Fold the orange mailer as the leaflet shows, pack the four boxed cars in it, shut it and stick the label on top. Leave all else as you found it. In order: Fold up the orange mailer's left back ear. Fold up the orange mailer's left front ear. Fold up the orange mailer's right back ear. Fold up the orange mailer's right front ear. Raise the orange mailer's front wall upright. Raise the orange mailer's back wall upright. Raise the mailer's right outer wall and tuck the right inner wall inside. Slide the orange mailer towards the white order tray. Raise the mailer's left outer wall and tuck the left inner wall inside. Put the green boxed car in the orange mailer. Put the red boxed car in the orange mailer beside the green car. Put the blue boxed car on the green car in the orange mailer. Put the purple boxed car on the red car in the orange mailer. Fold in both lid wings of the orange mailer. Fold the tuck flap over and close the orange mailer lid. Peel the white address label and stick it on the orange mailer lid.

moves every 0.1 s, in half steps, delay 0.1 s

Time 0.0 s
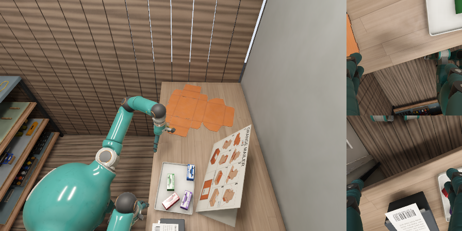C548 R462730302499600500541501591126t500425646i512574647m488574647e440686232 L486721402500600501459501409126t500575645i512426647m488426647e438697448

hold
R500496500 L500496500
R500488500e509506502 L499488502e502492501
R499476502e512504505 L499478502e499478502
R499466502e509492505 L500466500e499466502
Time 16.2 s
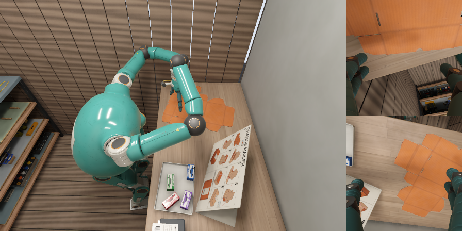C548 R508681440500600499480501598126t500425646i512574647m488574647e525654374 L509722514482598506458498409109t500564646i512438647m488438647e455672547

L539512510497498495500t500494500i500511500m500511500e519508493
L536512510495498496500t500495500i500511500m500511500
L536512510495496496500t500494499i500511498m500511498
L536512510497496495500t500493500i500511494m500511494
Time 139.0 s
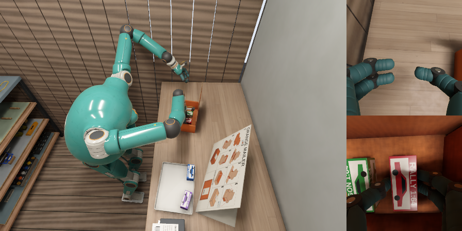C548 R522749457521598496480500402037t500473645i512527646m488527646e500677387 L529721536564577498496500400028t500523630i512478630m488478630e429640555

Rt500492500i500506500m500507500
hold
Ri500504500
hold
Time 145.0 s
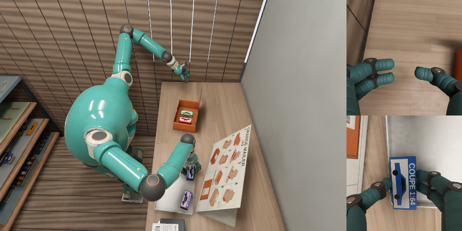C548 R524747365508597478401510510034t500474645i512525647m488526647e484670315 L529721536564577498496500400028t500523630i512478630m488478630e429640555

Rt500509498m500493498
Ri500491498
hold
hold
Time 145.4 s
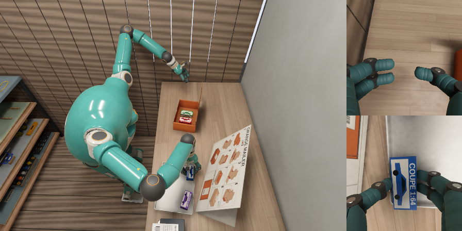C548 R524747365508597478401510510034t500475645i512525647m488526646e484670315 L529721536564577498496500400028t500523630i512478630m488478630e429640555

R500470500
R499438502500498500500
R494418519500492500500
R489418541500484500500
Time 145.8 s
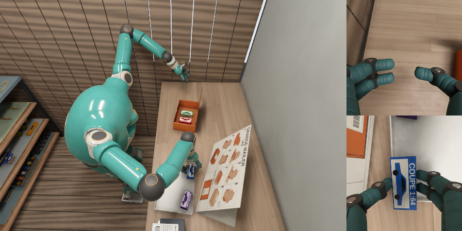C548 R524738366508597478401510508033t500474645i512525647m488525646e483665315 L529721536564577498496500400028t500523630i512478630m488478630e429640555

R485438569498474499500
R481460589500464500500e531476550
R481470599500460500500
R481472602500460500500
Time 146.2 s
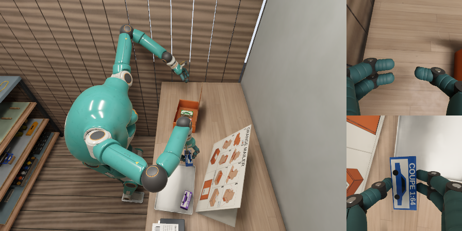C548 R521726382513597481402511486033t500474645i512525647m488525646e488659325 L529721536564577498496500400028t500523630i512478630m488478630e429640555

R484478605500458500500
R489482604500458500500
R495488604500458500500
R499492605500458500500e525494582
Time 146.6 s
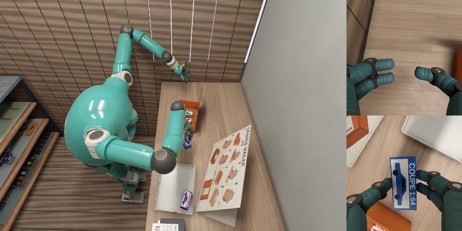C548 R518721405518597485411510456033t500474645i512525647m488525646e496658342 L529721536564577498496500400028t500523630i512478630m488478630e429640555

R505496605500460500500
R506500603501460498500
R509504603501458498500
R512504603500460500500
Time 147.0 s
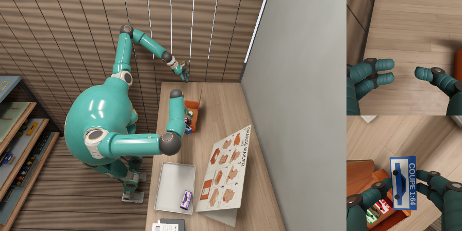C548 R519721428522597492429510430033t500474645i512525647m488525646e500659361 L529721536564577498496500400028t500523630i512478630m488478630e429640555

R514504604500460500500
R514506604501460498500
R514506604501460498500
R514506604501460498500
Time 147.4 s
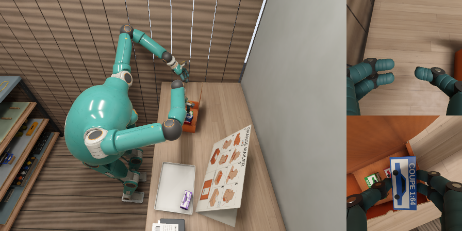C548 R523722455523597499457509410033t500474645i512525647m488525646e500662381 L529721536564577498496500400028t500523630i512478630m488478630e429640555

R513506601501458498500
R513506595501462498500
R507502559501476498500
R503500518
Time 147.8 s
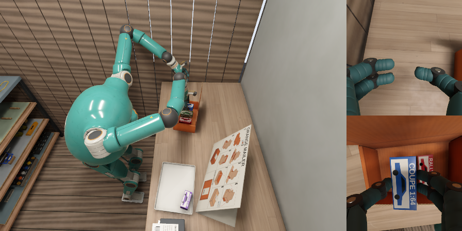C548 R525724473522597505481509402033t500474645i512525647m488525646e495665397 L529721536564577498496500400028t500523630i512478630m488478630e429640555

hold
hold
hold
hold
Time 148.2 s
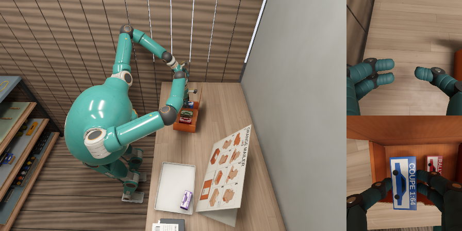C548 R525723474523597506482510402033t500474645i512525647m488525646e495665397 L529721536564577498496500400028t500523630i512478630m488478630e429640555

R500532500500502500500
R500564500
R500570500502502501500
R502558501
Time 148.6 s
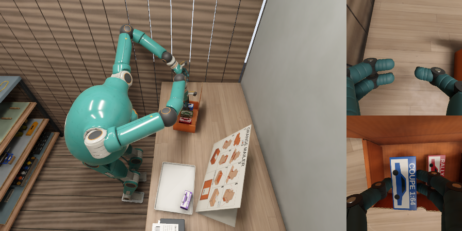C548 R525732474522597506481510402033t500474645i512525647m488525646e496671397 L529721536564577498496500400028t500523630i512478630m488478630e429640555

R500544500500500500500
R500530500
R500514500
R500504500
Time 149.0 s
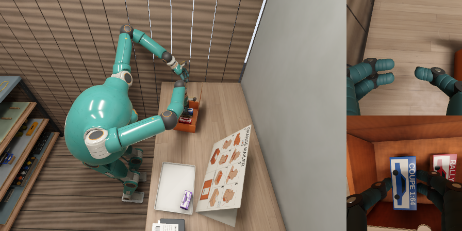C548 R525741474522597506481510402033t500474645i512525647m488525646e496675398 L529721536564577498496500400028t500523630i512478630m488478630e429640555

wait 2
Rt500507498i500494498m500496499
Rt500502500i500498500m500499500
Rt500499500i500501500m500501500
Rt500498500i500502500m500502500
Rt500497500i500503500m500503500
Rt500496500i500504500m500504500
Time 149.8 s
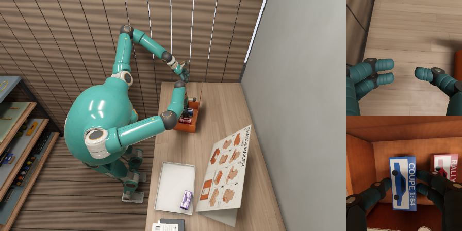C548 R525741474522597506481510402038t500472646i512527647m488527646e496675398 L529721536564577498496500400028t500523630i512478630m488478630e429640555

Rt500493500i500508500m500507500
hold
hold
hold
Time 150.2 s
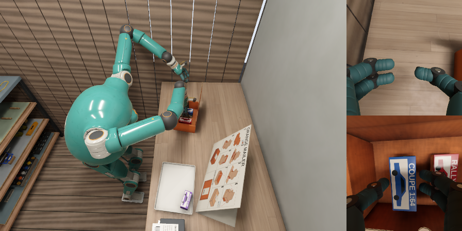C548 R525741474522597506481510402050t500466646i512533647m488533646e496675398 L529721536564577498496500400028t500523630i512478630m488478630e429640555

hold
hold
R500496500
R500478500
R500456500
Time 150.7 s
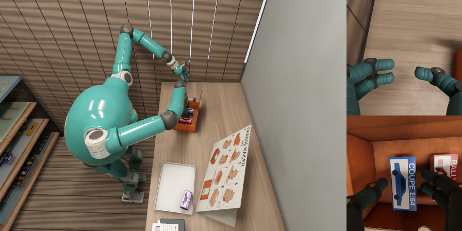C548 R525739474522597506481510402052t500465646i512534647m488534646e496674398 L529721536564577498496500400028t500523630i512478630m488478630e429640555

R500436500
R498428493500502500500
R494448458500514500500
R490476420500528500500
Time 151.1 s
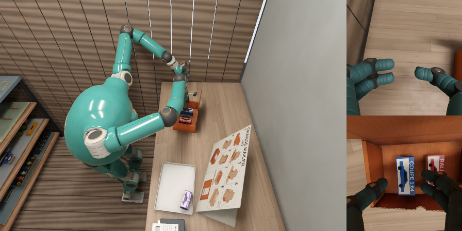C548 R524726470523597505476510403052t500465646i512534647m488534646e497666393 L529721536564577498496500400028t500523630i512478630m488478630e429640555

R487490402499534502500
R485492398500534503500
R485492400500534503500
R486490403499534502500
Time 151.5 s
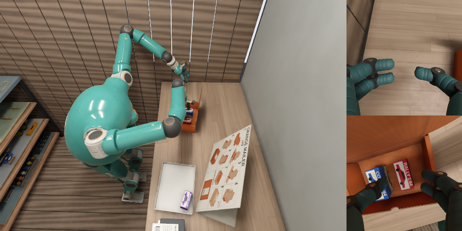C548 R521724448523597499452511413052t500465646i512534647m488534646e501662374 L529721536564577498496500400028t500523630i512478630m488478630e429640555

R486490403499534502500
R487492402499534502500e494482418
R487492402499534502500e490484420
R487492402500534500500e484484418
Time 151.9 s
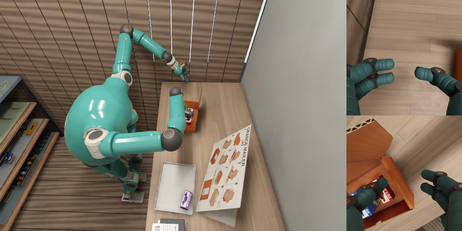C548 R518721423522597493429511430052t500465646i512534647m488534646e499659355 L529721536564577498496500400028t500523630i512478630m488478630e429640555

R490496401500536500500
R494498400499536502500
R494502400499534502500
R495502398499534502500
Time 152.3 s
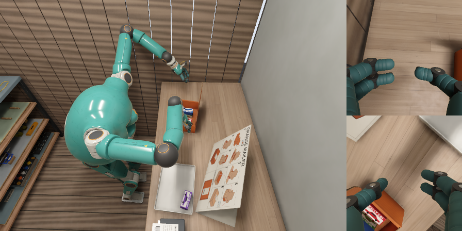C548 R516721404520597488415511449052t500465646i512534647m488534646e494658337 L529721536564577498496500400028t500523630i512478630m488478630e429640555

R498506398499534502500
R499508399499534502500
R501510401500534500500e454498431
R504512400500534500500
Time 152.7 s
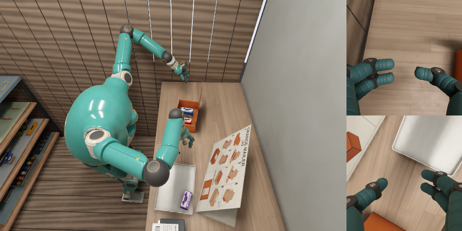C548 R516723378515597483404511476052t500465646i512534647m488534646e484658320 L529721536564577498496500400028t500523630i512478630m488478630e429640555

R504512400499534502500
R502512399499534502500
R502512399500534500500
R504512400500534500500
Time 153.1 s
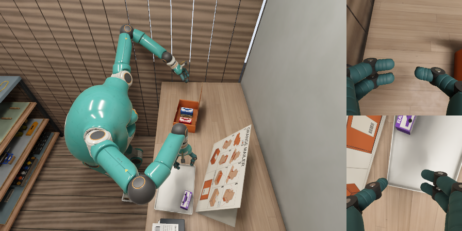C548 R516725356509597480401510502052t500465646i512534647m488534646e472659306 L529721536564577498496500400028t500523630i512478630m488478630e429640555

R504512400498534499500
R502514399498534499500e446498464
R502512399500534500500e449496470
R503510408500532500500e459496478
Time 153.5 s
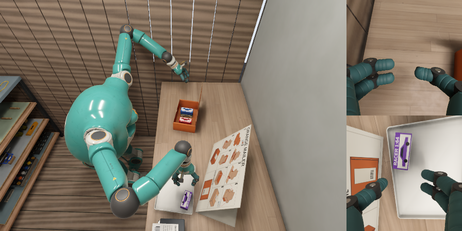C548 R516728337505597478404510525052t500465646i512534647m488534646e460659298 L529721536564577498496500400028t500523630i512478630m488478630e429640555

R501506443499520502500e475498486
R500502482e494504495
Re498502499
hold
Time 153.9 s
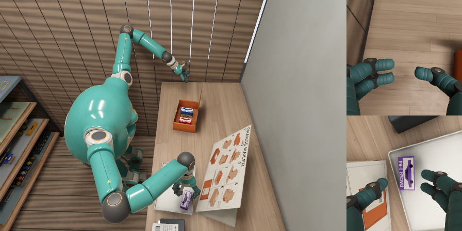C548 R516729329502597477406510533052t500465646i512534647m488534646e457659296 L529721536563577498496500400028t500523630i512478630m488478630e429640555

hold
R502530501500498497500
R500566500
R498568499500498500500
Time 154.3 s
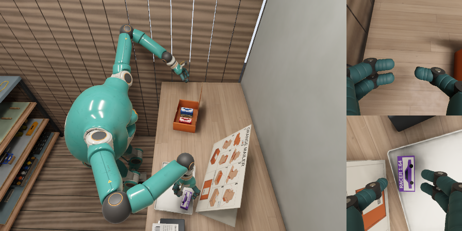C548 R516738329503597477406511532052t500465646i512534647m488534646e458662296 L529721536564577498496500400028t500523630i512478630m488478630e429640555

R501552498
R501540498500498500500
R500534500
R500520500
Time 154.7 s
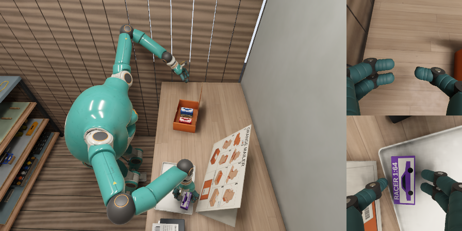C548 R516746329503597477406510531052t500465646i512534647m488534646e460665296 L529721536564577498496500400028t500523630i512478630m488478630e429640555

R500508500
hold
hold
Rt500505500i500496500m500496501
Ri500495500
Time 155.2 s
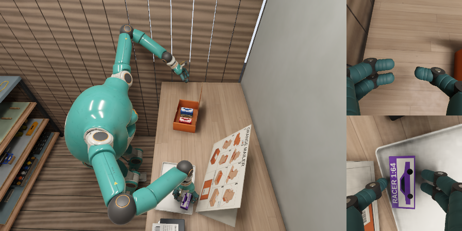C548 R516747329503597477406510531049t500467646i512533647m488533647e460666296 L529721536564577498496500400028t500523630i512478630m488478630e429640555

Rt500505500i500495500m500495500
Rt500506500i500495500m500495500
Rt500506500i500495500m500494500
Rt500506500i500495500m500495500
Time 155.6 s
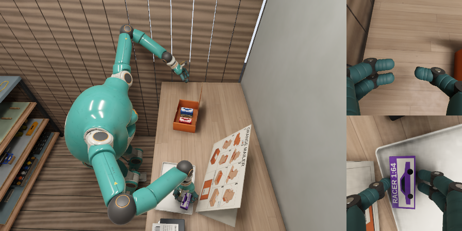C548 R516747329503597477406510531037t500473646i512527647m488527647e460666296 L529721536564577498496500400028t500523630i512478630m488478630e429640555

Rt500506500i500495500m500495500
Rt500502499i500499499m500498499
Rt500505498i500496499m500496499
Rt500509497i500494498m500493498
Rt500510497i500493498
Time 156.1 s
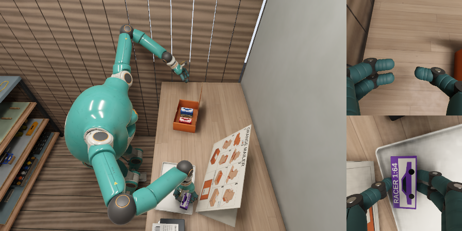C548 R516747329503597477406510531034t500475646i512526647m488526647e460666296 L529721536564577498496500400028t500523630i512478630m488478630e429640555

Ri500493498m500492498
hold
hold
R500470500
R499440504
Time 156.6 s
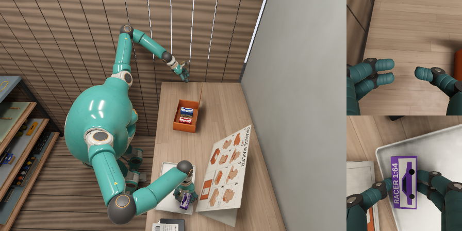C548 R516744329503597477406510531034t500475645i512526646m488526647e460665296 L529721536564577498496500400028t500523630i512478630m488478630e429640555

R499424520500494500500
R497424540500484500500
R498444567500474500500e523478520
R498468591500466500500e542488528
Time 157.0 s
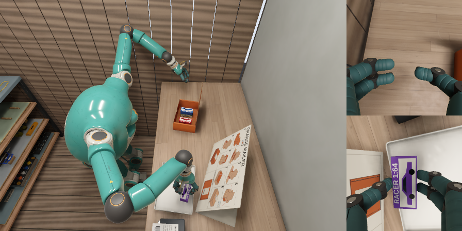C548 R516729338506597478403511520034t500475645i512526646m488526647e460660298 L529721536564577498496500400028t500523630i512478630m488478630e429640555

R499482602500462500500e554494536
R499486602499462502500e557496541
R498486601500462500500e556496545
R496486602500462500500e556496551
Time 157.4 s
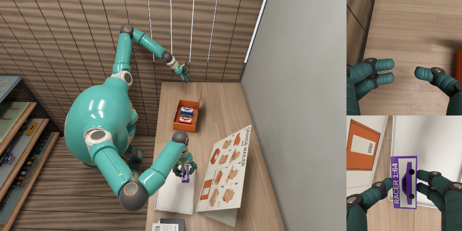C548 R516726360512597480401511491034t500475645i512526646m488526647e473659307 L529721536563577498496500400028t500523630i512478630m488478630e429640555

R496484602500462500500e555496555
R498484601502462501500e553498558
R499488602502460501500e550496564
R499488602501462498500e548496570
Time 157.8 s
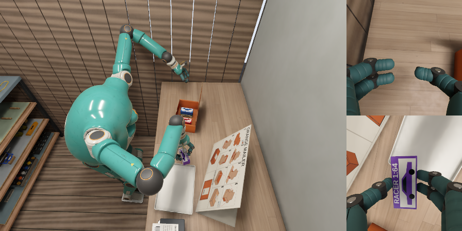C548 R516723383517597484408510462034t500475645i512526646m488526647e485658320 L529721536564577498496500400028t500523630i512478630m488478630e429640555

R501486601501462498500e542492571
R501492601500460500500
R502492602500460500500
R505496602500462500500
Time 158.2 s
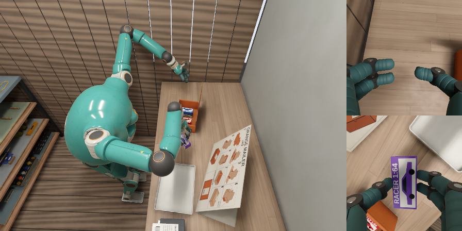C548 R516720408521597491426510434034t500475645i512526646m488526647e494657337 L529721536564577498496500400028t500523630i512478630m488478630e429640555

R506500600501462498500
R508502602503462500500
R510504601501462498500
R512506600501462498500
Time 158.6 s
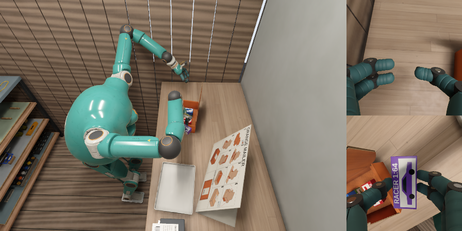C548 R518721428523597497445510417034t500475645i512526646m488526647e499659355 L529721536564577498496500400028t500523630i512478630m488478630e429640555

R512506600500460500500
R513506598500460500500
R512508600501462498500
R511508591501466498500
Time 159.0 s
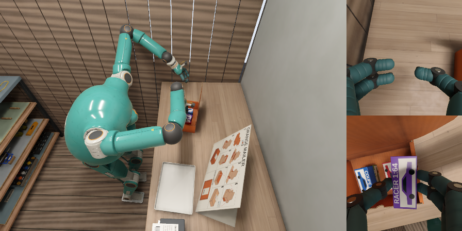C548 R521723450522597503472510405034t500475645i512526646m488526647e501663374 L529721536564577498496500400028t500523630i512478630m488478630e429640555

R507504556501478498500
R503500518
hold
hold
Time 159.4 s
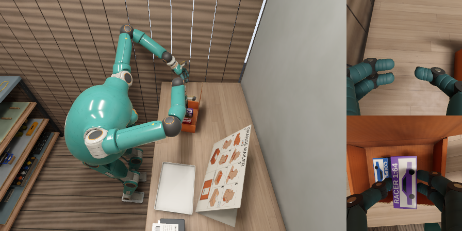C548 R522723458522597506481510402034t500475645i512526646m488526647e500664380 L529721536564577498496500400028t500523630i512478630m488478630e429640555

R500534497
R500566497500498500500
R500572497
R501558498
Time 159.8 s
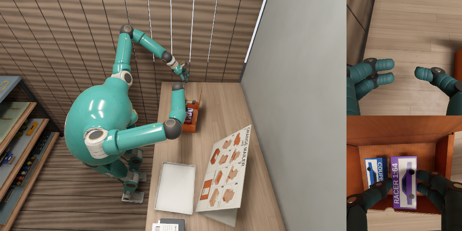C548 R522734457522597506482510402034t500475645i512526646m488526647e501670379 L529721536564577498496500400028t500523630i512478630m488478630e429640555

R500546497
R498532499
R500516500
hold
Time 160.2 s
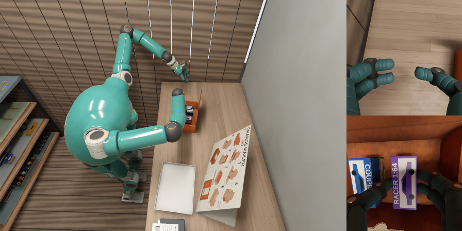C548 R522741457522597506482511402033t500475645i512526646m488525646e501673379 L529721536564577498496500400028t500523630i512478630m488478630e429640555

hold
Rt500507498i500495499m500495499
Rt500502500i500498500m500498500
Rt500499500i500501500m500501500
Rt500498500i500502500m500502500
Rt500497500i500504500m500503500
Rt500496500i500504500m500504500
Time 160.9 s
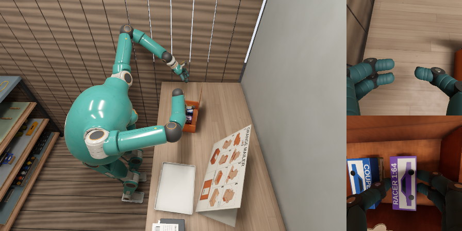C548 R522741457522597506482511402037t500473646i512527646m488527646e501674379 L529721536564577498496500400028t500523630i512478630m488478630e429640555

Rt500492500i500507500m500507500
Ri500505500
hold
hold
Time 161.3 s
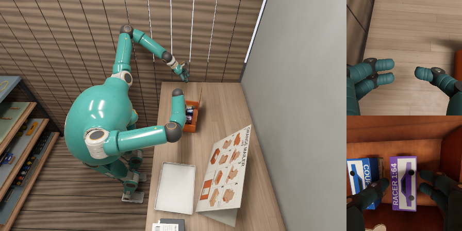C548 R522741457522597506482511402051t500465646i512533646m488533646e501674379 L529721536564577498496500400028t500523630i512478630m488478630e429640555

hold
hold
R500496500
R500478500e499478502
R500454500e497466500
